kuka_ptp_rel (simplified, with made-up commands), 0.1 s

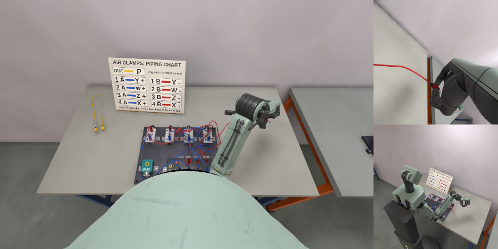R joints 29 17 123 -23 -93 -17, 515 -344 219, -14 -44 -88, 85 -51 12, 1, tips 22 41 128, 25 68 130, 8 55 76, -14 52 67. Torso joints 703. Base. Head 0 56. Camera 101 0 811, 56 0 -83, 0 -100 0

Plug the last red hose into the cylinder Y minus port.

PTP_REL {A1 -2.75, A2 2.20, A3 0.82, A4 -3.39, A5 -2.24, A6 -1.15}
GRIP(0.0)
